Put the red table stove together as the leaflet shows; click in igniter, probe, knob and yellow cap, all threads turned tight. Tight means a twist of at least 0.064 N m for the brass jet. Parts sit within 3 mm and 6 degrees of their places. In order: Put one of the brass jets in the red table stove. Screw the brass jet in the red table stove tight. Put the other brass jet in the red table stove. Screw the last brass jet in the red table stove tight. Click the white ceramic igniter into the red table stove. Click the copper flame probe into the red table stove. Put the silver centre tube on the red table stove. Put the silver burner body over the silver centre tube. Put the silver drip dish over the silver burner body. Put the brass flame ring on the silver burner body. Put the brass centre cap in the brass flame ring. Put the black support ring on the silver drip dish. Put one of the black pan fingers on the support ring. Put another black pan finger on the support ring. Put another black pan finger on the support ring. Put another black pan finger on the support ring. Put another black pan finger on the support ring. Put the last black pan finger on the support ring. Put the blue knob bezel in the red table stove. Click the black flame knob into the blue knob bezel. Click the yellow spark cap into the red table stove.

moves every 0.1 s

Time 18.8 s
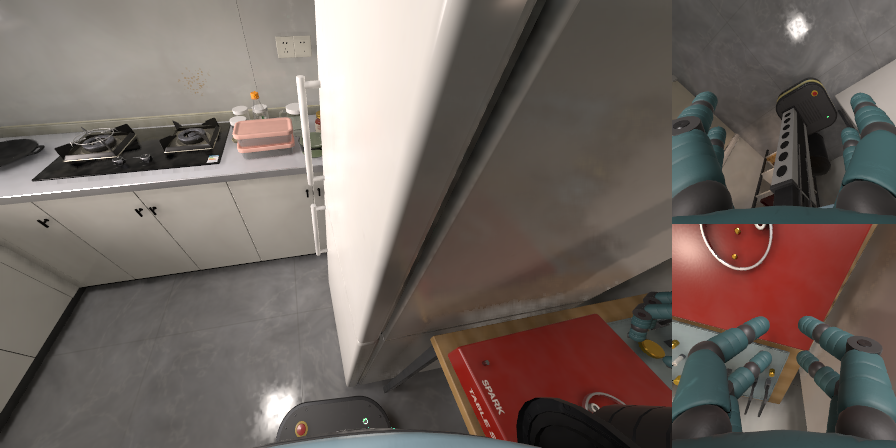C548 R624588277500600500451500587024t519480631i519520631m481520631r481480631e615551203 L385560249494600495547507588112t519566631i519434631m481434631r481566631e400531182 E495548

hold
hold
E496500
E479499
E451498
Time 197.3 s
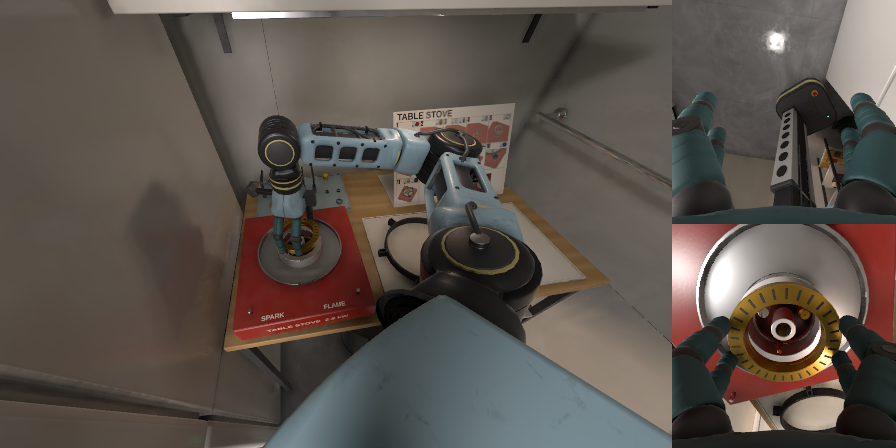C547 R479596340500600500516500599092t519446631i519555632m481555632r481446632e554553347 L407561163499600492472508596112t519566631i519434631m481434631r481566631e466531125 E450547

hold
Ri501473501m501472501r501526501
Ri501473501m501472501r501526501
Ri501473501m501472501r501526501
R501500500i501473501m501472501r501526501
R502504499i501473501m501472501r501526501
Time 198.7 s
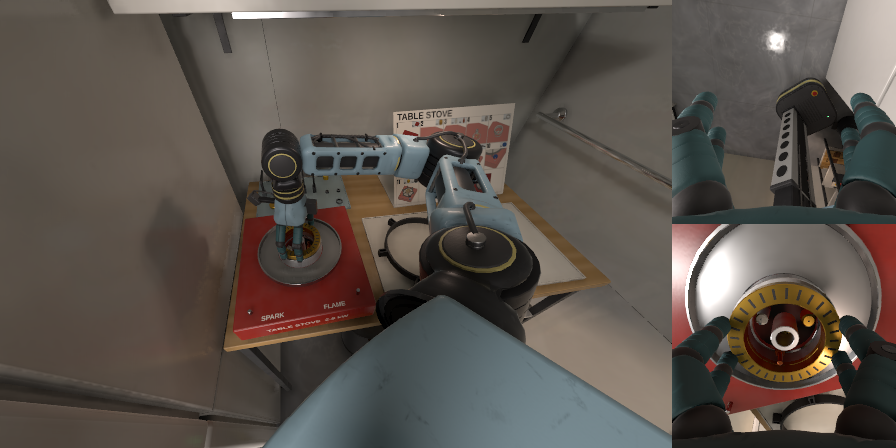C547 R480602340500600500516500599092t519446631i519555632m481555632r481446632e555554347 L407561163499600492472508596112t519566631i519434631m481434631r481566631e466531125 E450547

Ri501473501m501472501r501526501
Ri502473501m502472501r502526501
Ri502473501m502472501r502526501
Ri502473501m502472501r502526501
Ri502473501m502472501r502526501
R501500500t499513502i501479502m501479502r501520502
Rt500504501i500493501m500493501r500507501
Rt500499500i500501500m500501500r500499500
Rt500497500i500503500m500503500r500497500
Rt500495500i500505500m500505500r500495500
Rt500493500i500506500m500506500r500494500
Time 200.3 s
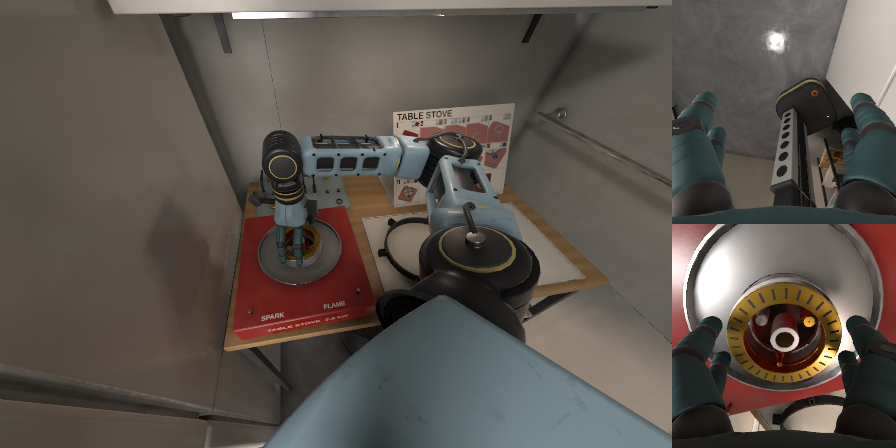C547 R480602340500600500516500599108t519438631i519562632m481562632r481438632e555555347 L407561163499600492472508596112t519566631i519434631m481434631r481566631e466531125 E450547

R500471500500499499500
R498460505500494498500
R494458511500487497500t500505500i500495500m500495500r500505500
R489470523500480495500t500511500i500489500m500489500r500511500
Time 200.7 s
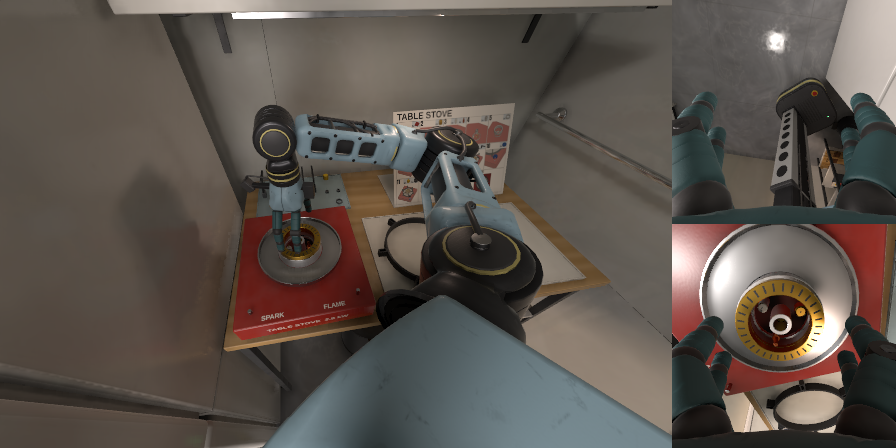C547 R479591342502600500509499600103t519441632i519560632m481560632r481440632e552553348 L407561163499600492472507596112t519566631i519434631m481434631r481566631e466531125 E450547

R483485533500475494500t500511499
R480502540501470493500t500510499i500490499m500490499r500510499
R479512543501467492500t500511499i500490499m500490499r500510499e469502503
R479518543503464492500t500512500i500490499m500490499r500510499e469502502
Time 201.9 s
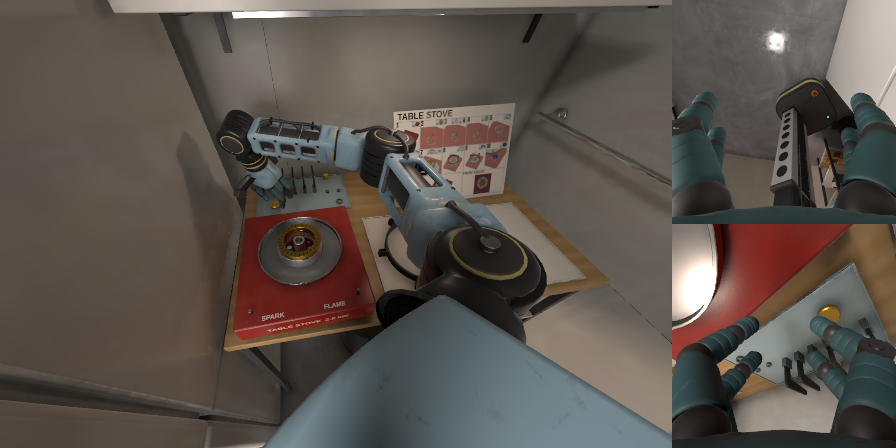C547 R460603381515596525412501548038t519473630i519528631m481528631r481473630e527553349 L407561163499600492472507596112t519566631i519434631m481434631r481566631e466531125 E450547

R480521543509463497500t500498500i500501500m500501500r500499500
R480521544509465498500
R481522542509468499500
R484524537508473500500
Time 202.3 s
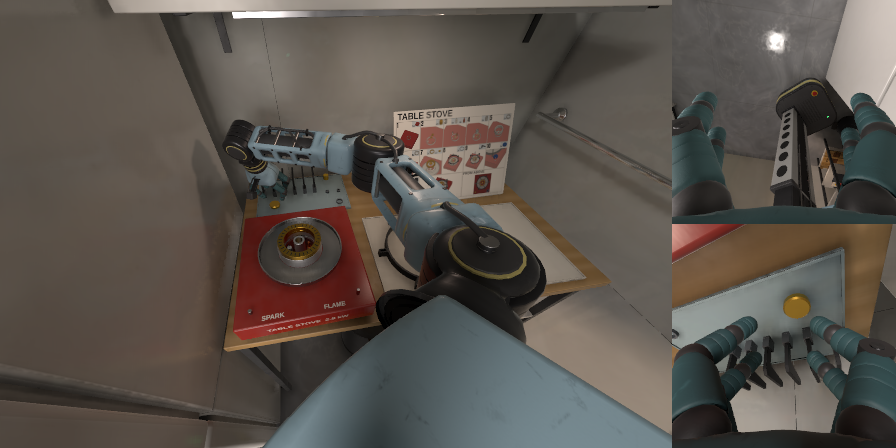C547 R453610394506593536401501513045t519469631i519531631m481531631r481470631e522555348 L407561163499600492472507596112t519566631i519434631m481434631r481566631e466531125 E450547

R487525529506479501500
R492519519504487501500
R496512510
hold
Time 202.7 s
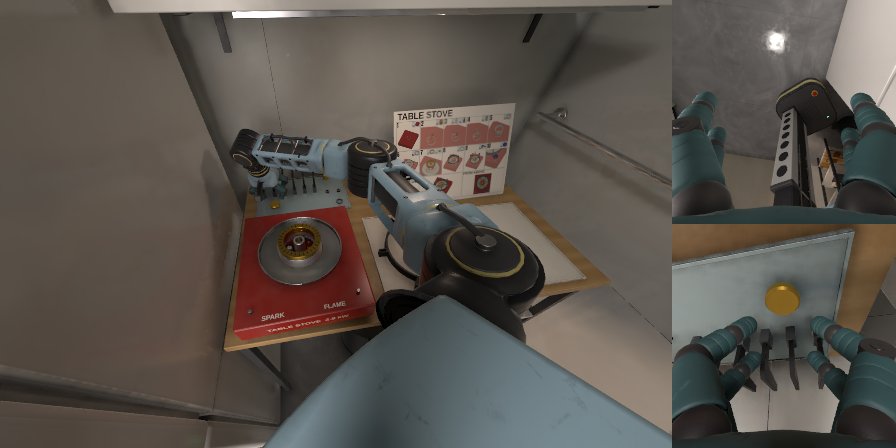C547 R450615400500592540400501499045t519469631i519531631m481531631r481470631e520558347 L407560163499600492472508596112t519566631i519434631m481434631r481566631e466531125 E450547

hold
R501500501
hold
hold
R502508499
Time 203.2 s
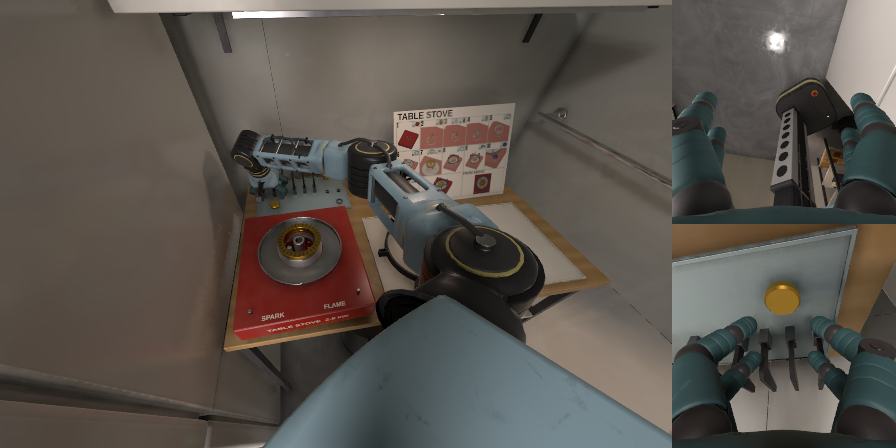C547 R450616401500591541400500499045t519469631i519531631m481531631r481470631e520558347 L407561163499600492472508596112t519566631i519434631m481434631r481566631e466531125 E450547

R502517499
R502522499
R502522499
R501516499
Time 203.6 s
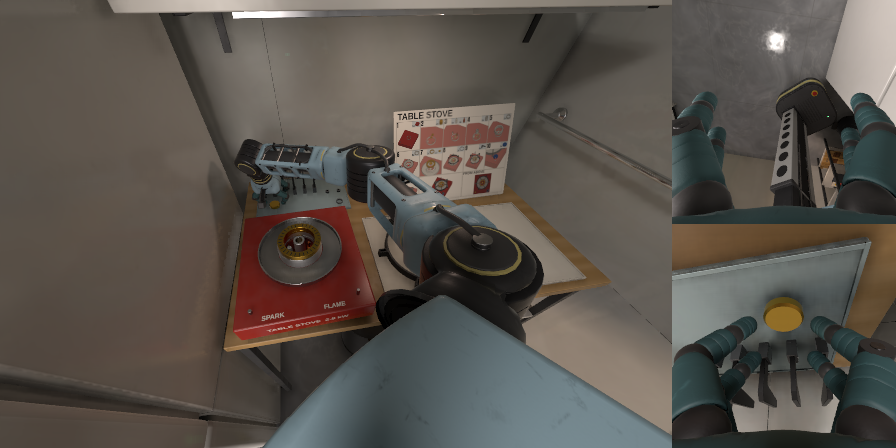C547 R450622401500591541400500499045t519469631i519531631m481531631r481470631e519560346 L407561163499600492472508596112t519566631i519434631m481434631r481566631e466531125 E450547

hold
hold
Rt500505500i500495500m500495500r500505500
hold
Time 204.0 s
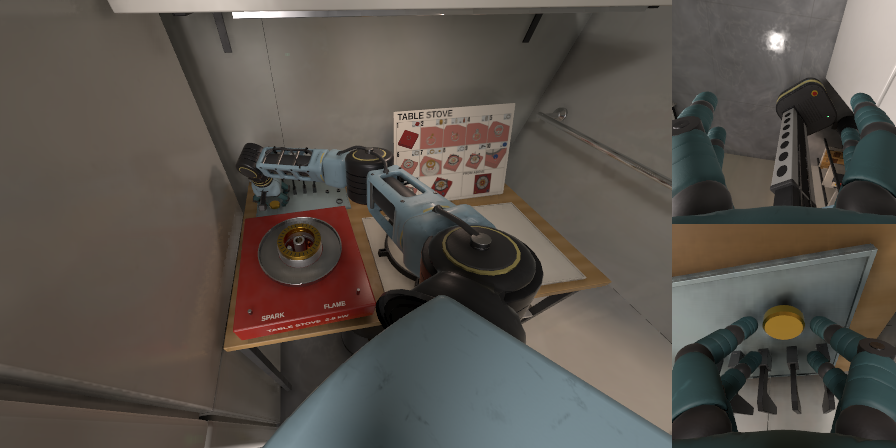C547 R450624401500591541400500499044t519470631i519530631m481531631r481470631e519561346 L407561163499600492472508596112t519566631i519434631m481434631r481566631e466531125 E450547

hold
Rt500505500i500495500m500495500r500505500
Rt500505500i500495500m500495500r500505500
Ri500495500m500495500
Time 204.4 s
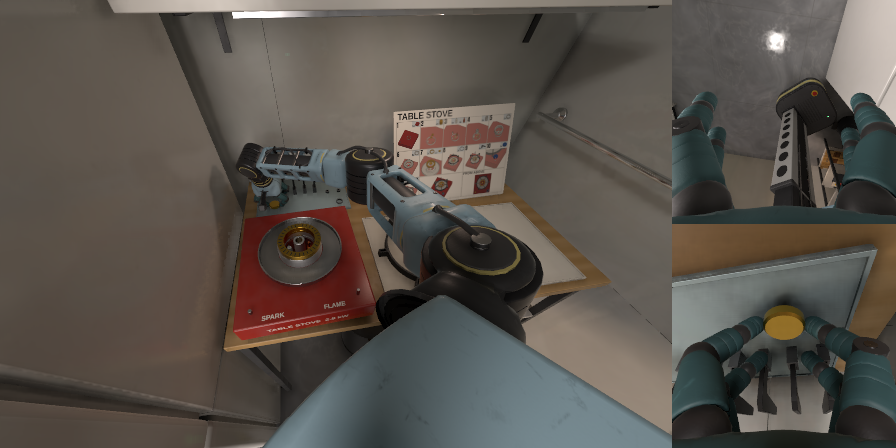C547 R450624401500591541400500499032t519476631i519525631m481524631r481477631e519561346 L407561163499600492472508596112t519566631i519434631m481434631r481566631e466531125 E450547

Rt500499500i500501500m500495500r500505500
Rm500495500r500504500
Rm500495500r500504500
Rm500495500r500504500
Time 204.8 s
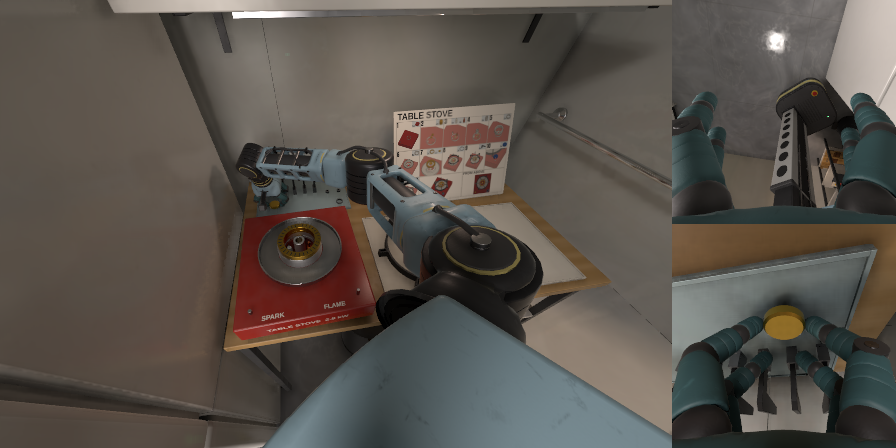C547 R450624401500591541400500499035t519475631i519526631m481518631r481481631e519561346 L407561163499600492472508596112t519566631i519434631m481434631r481566631e466531125 E450547

Ri500499500m500495500r500504500
Rm500495500r500504500
Rm500495500r500504500
Rm500495500r500504500
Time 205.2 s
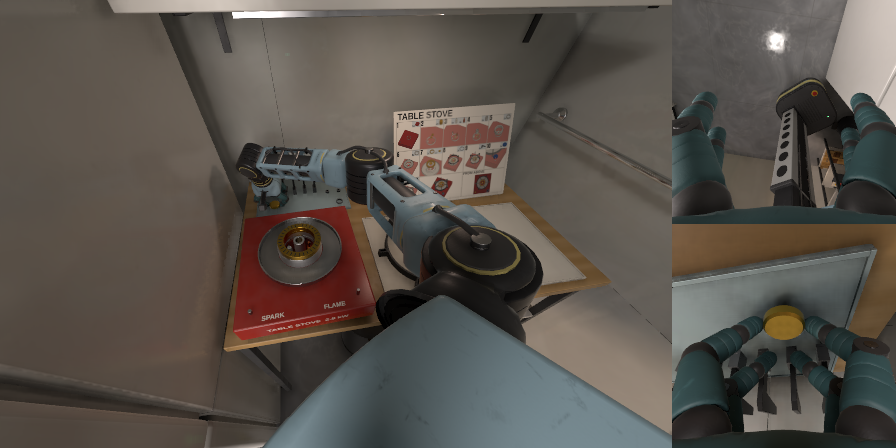C547 R450624401500591541400500499034t519475631i519526631m481514631r481485631e519561346 L407561163499600492472508596112t519566631i519434631m481434631r481566631e466531125 E450547

Rm500495500r500504500
Rm500495500r500504500
Rm500495500r500504500
Rm500495500r500504500
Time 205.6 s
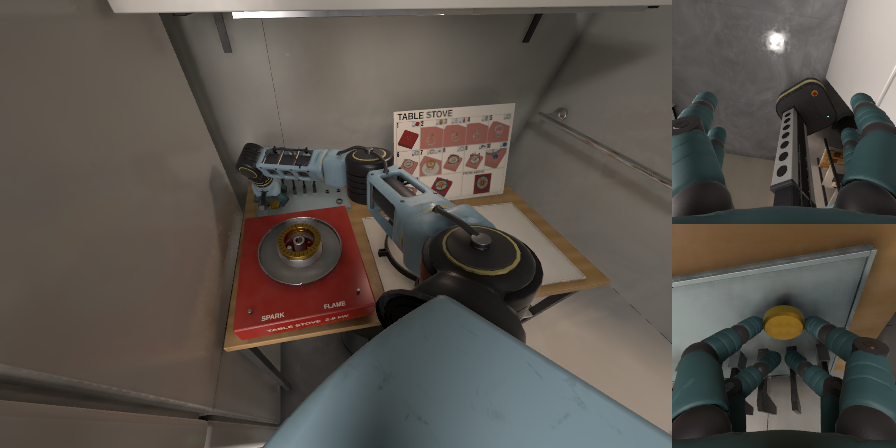C547 R450624401500591541400500499034t519475631i519525631m481508631r481490631e519561346 L407561163499600492472508596112t519566631i519434631m481434631r481566631e466531125 E450547

Rt500503500i500495499m500497499r500503499
Rt500509497i500486496m500489494r500511495
Rt500515495i500478492m500482489r500518490
Rt500516494i500476491m500481488r500520489
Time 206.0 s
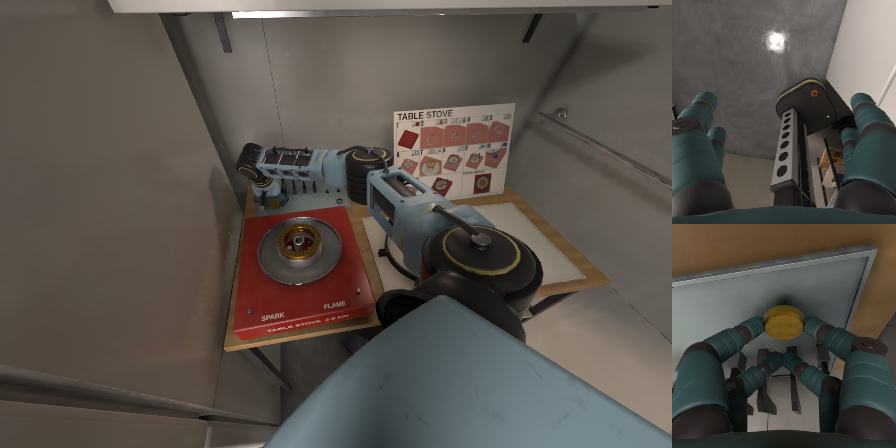C547 R450624401500591541400500499030t519477630i519523631m481504630r481493630e519561346 L407561163499600492472508596112t519566631i519434631m481434631r481566631e466531125 E450547

Rt500514495m500482489
Rt500514496m500482490
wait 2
R501484499500498500500
R502468496500495500500
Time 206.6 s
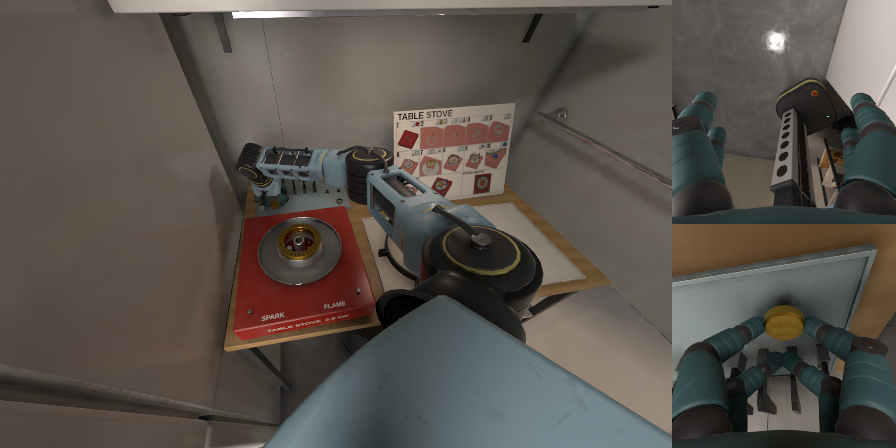C547 R450623401499591541400500498029t519478630i519523631m481504629r481493630e519561346 L407560163499600492472508596112t519566631i519434631m481434631r481566631e466531125 E450547

R506454483500484500500e531479509
R513448466500473500500
R519452448500461500500
R524459435500453500500
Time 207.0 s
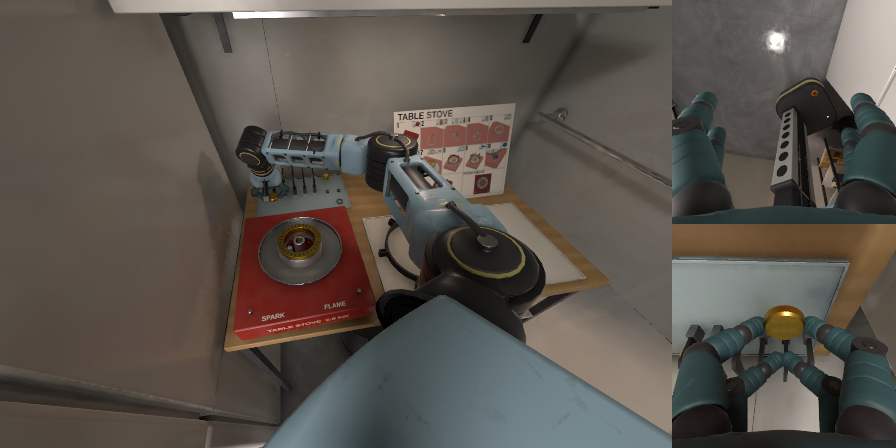C547 R453609393490591540403500476029t519478630i519523631m481504629r481493630e532555349 L407561163499600492472508596112t519566631i519434631m481434631r481566631e467531125 E450547

R526466428500448500500
R527470425500446499500
R527471423499445499500
R527472422499446499500
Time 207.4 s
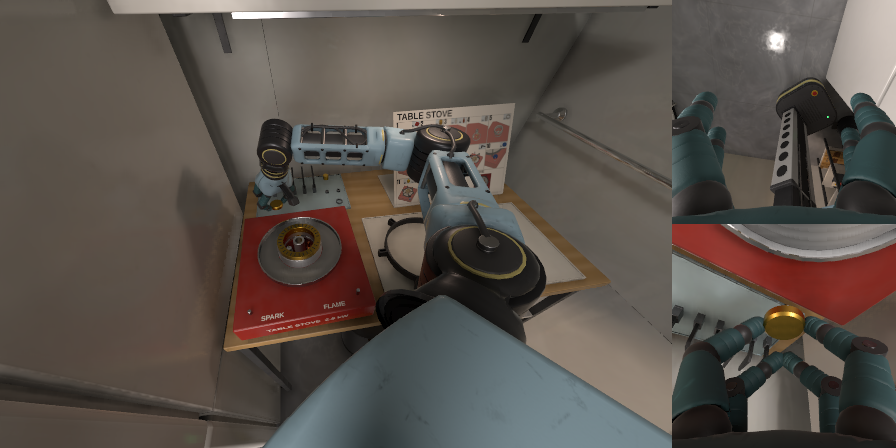C547 R459599371470591529430501428029t519478630i519523631m481504629r481493630e552552348 L407561163499600492472508596112t519566631i519434631m481434631r481566631e466531125 E450547

R528472422499449499500
R527476426499455499500
R523491441499466499500
R516506458499477499500
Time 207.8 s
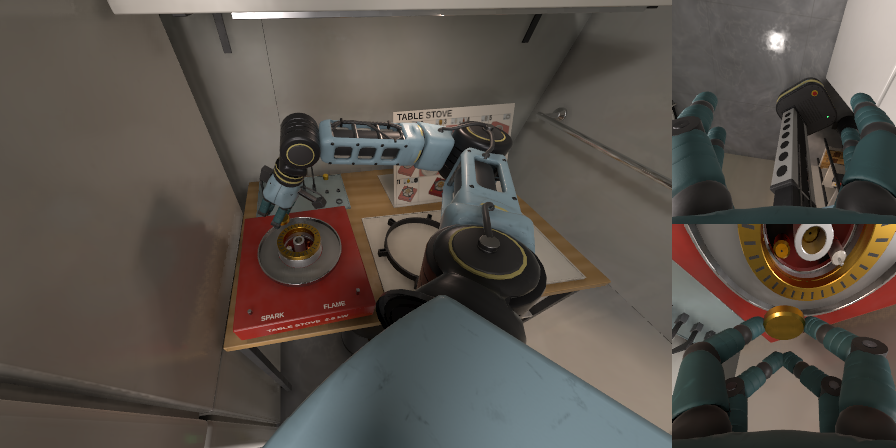C547 R467591348461591513472501404029t519478630i519523631m481504629r481493630e564549344 L407561163499600492472508596112t519566631i519434631m481434631r481566631e466531125 E450547

R510513476
R505510488
R502504495499497500500
R501501498
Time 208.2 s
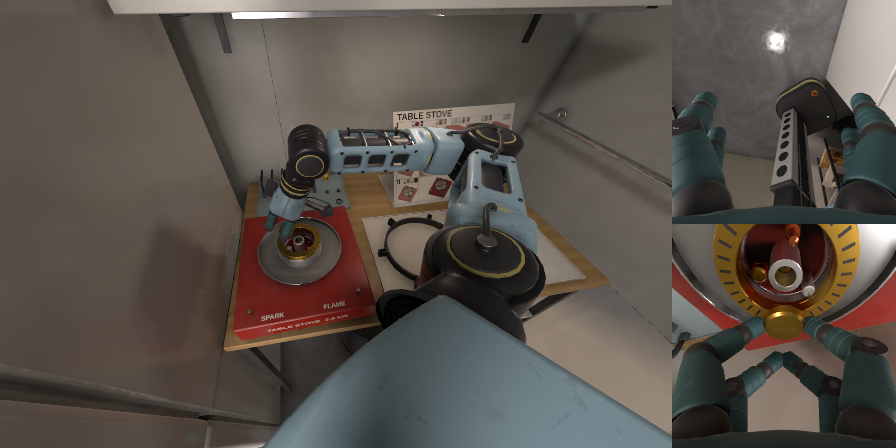C547 R469595342460591508483501401029t519478630i519523631m481504629r481493630e567549343 L407561163499600492472508596112t519566631i519434631m481434631r481566631e466531125 E450547

hold
hold
R506501499
R512502498
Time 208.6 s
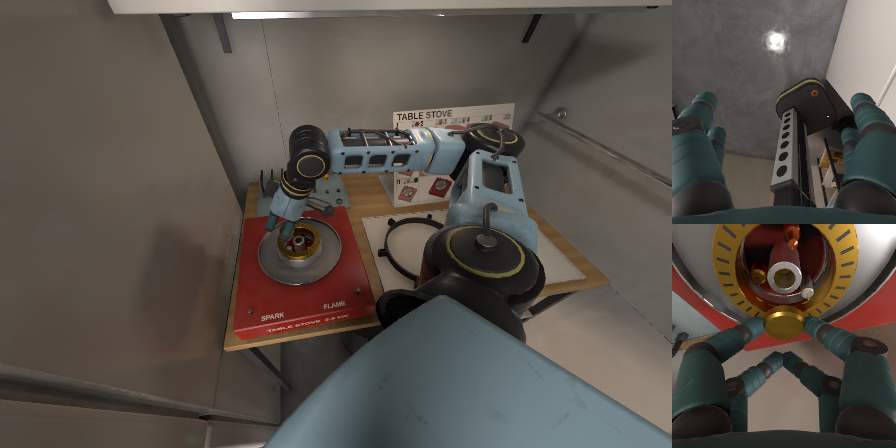C547 R469595342460591507484500401029t519478630i519523631m481504629r481493630e567549342 L407561163499600492472508596112t519566631i519434631m481434631r481566631e466531125 E450547

R517504496
R519504496
R516506497
R511507498
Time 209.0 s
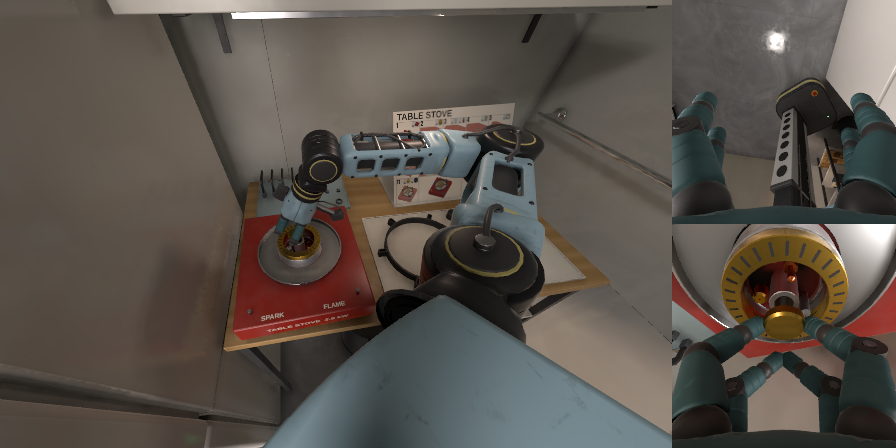C547 R475597341460591507484500401029t519478630i519523631m481504629r481493630e572548340 L407561163499600492472507596112t519566631i519434631m481434631r481566631e466531125 E450547

R506508499
R503508499
hold
hold
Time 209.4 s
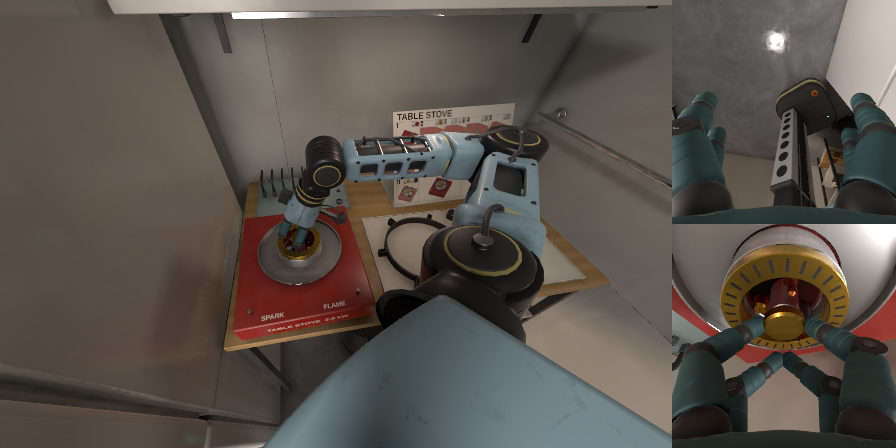C547 R476599341460591507484500401029t519478630i519523631m481504629r481493630e574548339 L407561163499600492472508596112t519566631i519434631m481434631r481566631e466531125 E450547

hold
Rt500517494i500471488m500478486r500523486
R500501500t500527488i500458476m500466473r500534474
R500503500t500530485i500454470m500463467r500538468
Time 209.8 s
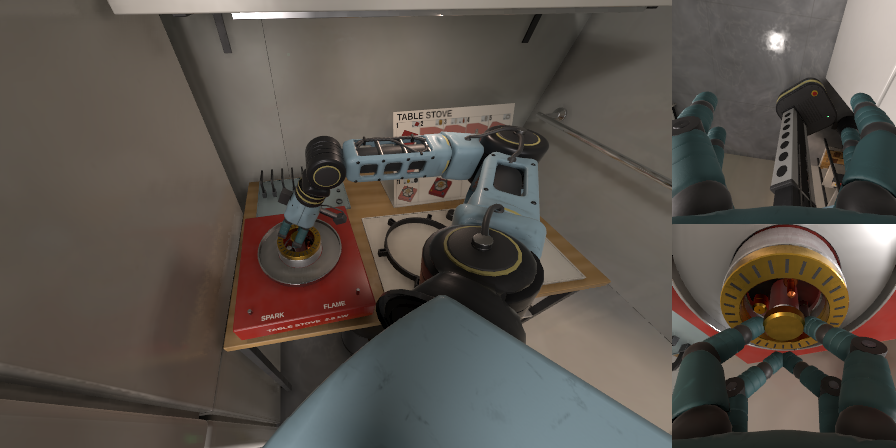C547 R476599341460591507484500401029t519478630i519523631m481504629r481494629e574548339 L407561163499600492472507596112t519566631i519434631m481434631r481566631e466531125 E450547

R500505500t500531485
R500507500m500463466r500538467
R499509500
R499510500
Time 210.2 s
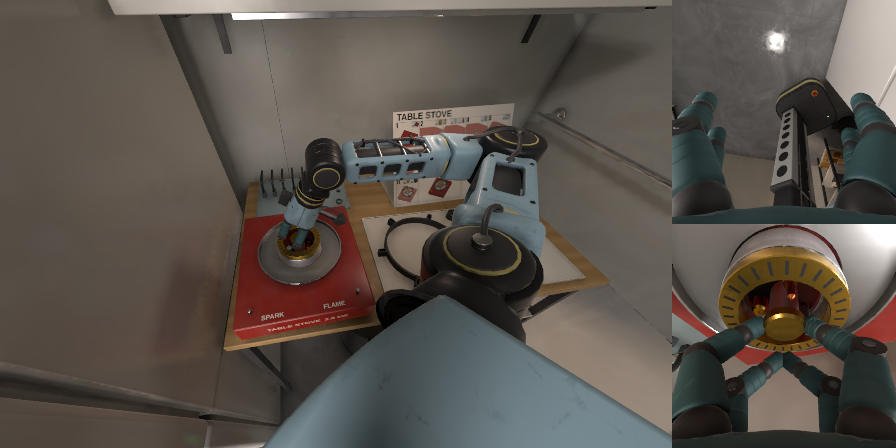C547 R475600341460591507484501401028t519478630i519523631m481503629r481494629e574548339 L407561163499600492472507596112t519566631i519434631m481434631r481566631e466531125 E450547

R499511500
R499511500
hold
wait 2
R500503500
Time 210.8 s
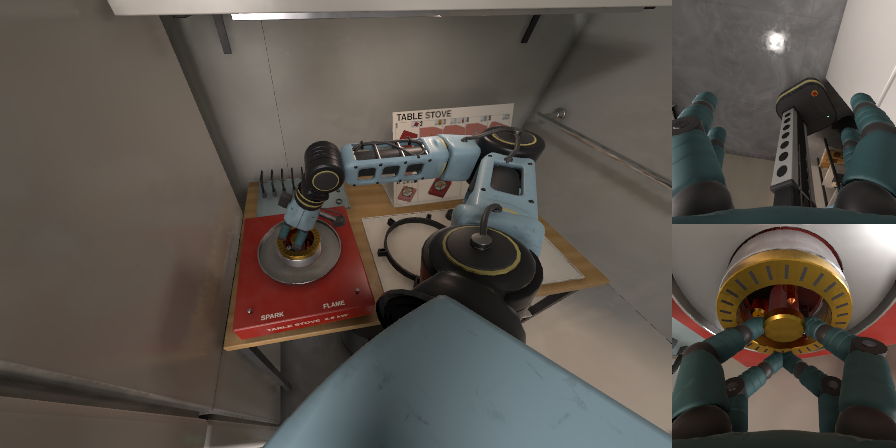C547 R475601342460591507484501401028t519478630i519522630m481503629r481494629e573549340 L407561163499600492472507596112t519566631i519434631m481434631r481566631e466531125 E450547

R501501500t500524490i500463481m500470477r500531478
R501500500t500509498i500486496m500488494r500512494
Rt500499500i500501500m500501500r500499500
Rt500497500i500503500m500503500r500497500
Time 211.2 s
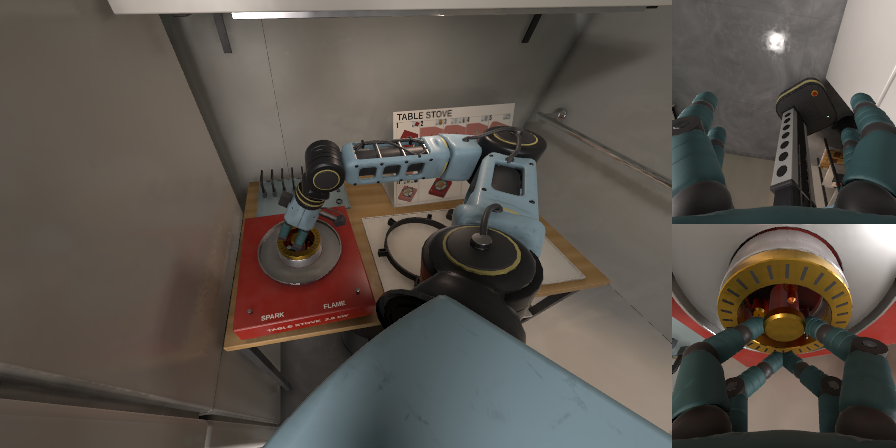C547 R475601341460591507484500401030t519477630i519524631m481504630r481493630e574548339 L407561163499600492472507596112t519566631i519434631m481434631r481566631e466531125 E450547

Rt500495500i500504500m500505500r500495500
Rt500490501i500508500m500520501r500483501
Ri500508500m500520501r500482501
Rt500497501i500503500m500517501
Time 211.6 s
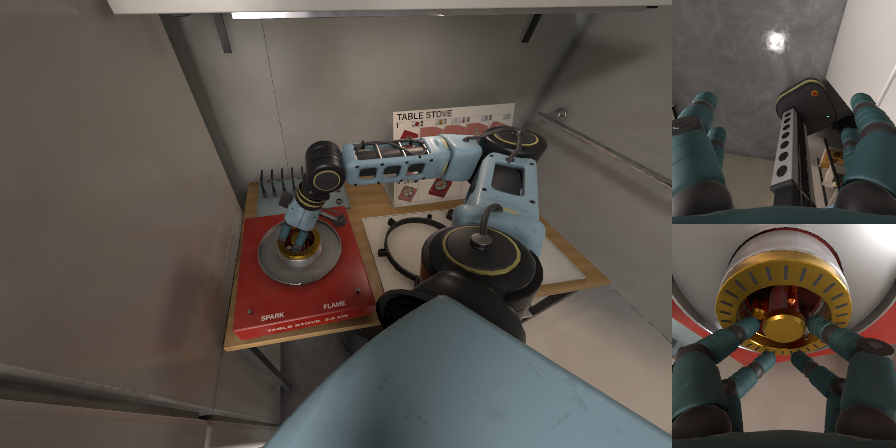C547 R475601341460591507484500401041t519471631i519528631m481518631r481480631e574548339 L407561163499600492472507596112t519566631i519434631m481434631r481566631e466531125 E450547

Rm500509500r500492500
Rt499498501m500505500
Ri500503501r500498500
Rt499497500
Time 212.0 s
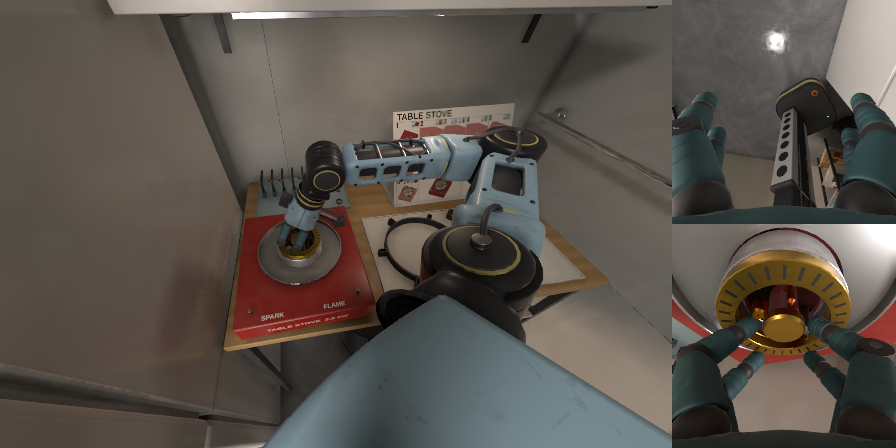C547 R475601341460591507484500401041t518471631i519528630m481527631r481473631e574548339 L407561163499600492472507596112t519566631i519434631m481434631r481566631e466531125 E450547

Rt500497500
Ri500504501
hold
Rt500497500i500505501
hold
R500498500
R500486500t500498500i500502500
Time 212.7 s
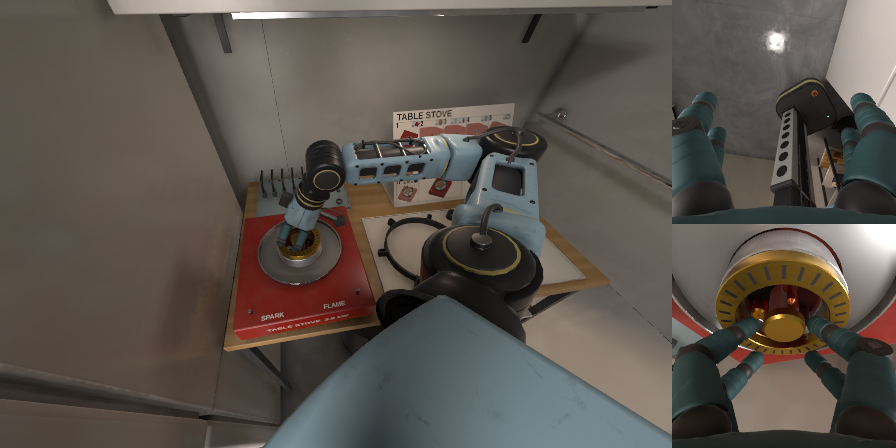C547 R475601341460591507484500401042t518470631i519528631m481528631r481472631e574548339 L407561163499600492472507596112t519566631i519434631m481434631r481566631e466531125 E450547

R502473502501503500500t500504500i500493499m500493499r500507499
R512468512503513497500t500510499i500485497m500486497r500514497
R525471524504525493500t500516496i500476493m500477493r500523493
R538487533505537489500t500503501i500498501m500498501r500502501
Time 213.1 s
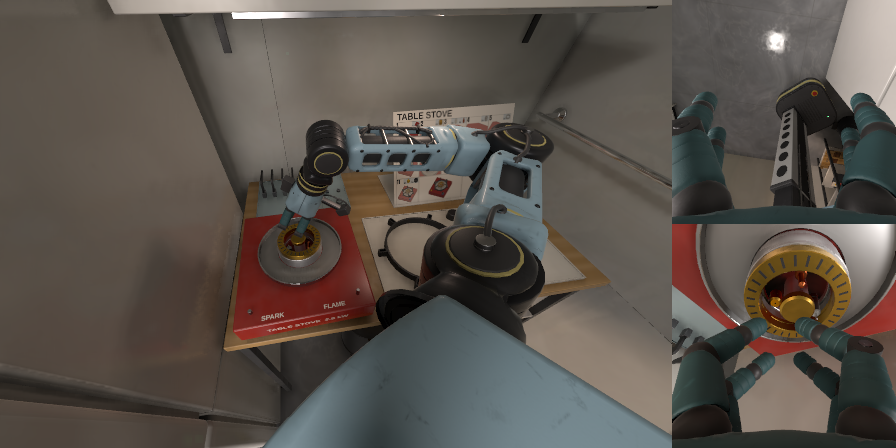C547 R480592345465593515469504405016t518481629i519514628m481513628r481487628e575547338 L407561163499600492472508596112t519566631i519434631m481434631r481566631e466531125 E450547

R547503537505544487500t500502501i500501502m500501502r500499502
R551516536504549485500t500500503
R553521533503551484500t500507498i500490497m500491497r500509497
R553523528501552483500t500518492i500472486m500473487r500527487
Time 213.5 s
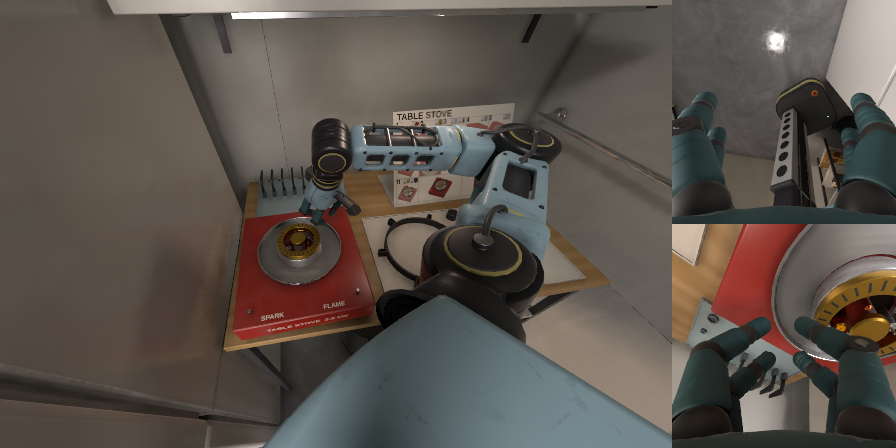C547 R493595355487595528433513427019t518481631i519517630m481516630r481484630e576547337 L407561163499600492472507596112t519566631i519434631m481434631r481566631e466531125 E450547

R554523523500552482500t500501500i500501501m500502501r500498501
R555523518497552483500
R557524514495552483500i500515506
R560525509493552484500
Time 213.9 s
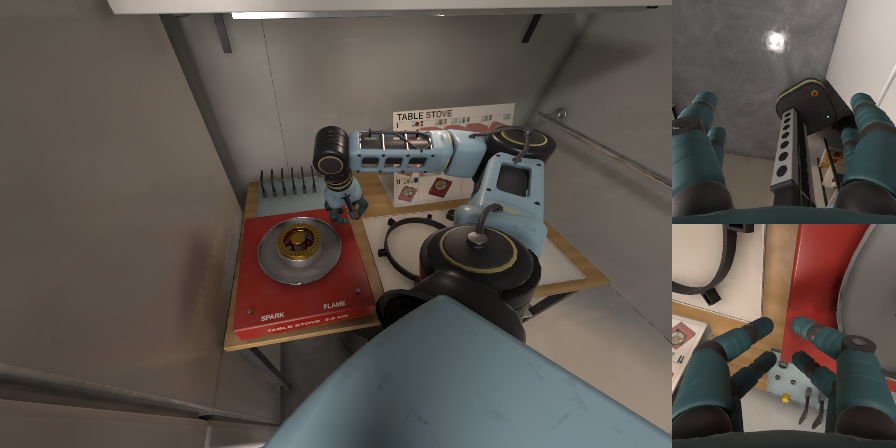C547 R511602361519595523408525471015t518483631i519514630m481515630r481485630e576548337 L407561163499600492472507596112t519566631i519434631m481434631r481566631e466531125 E450547

R563525506491551485500
R565525503490548487500
R564525501490544490500e517499487 Le500500500
R553525499492535493500
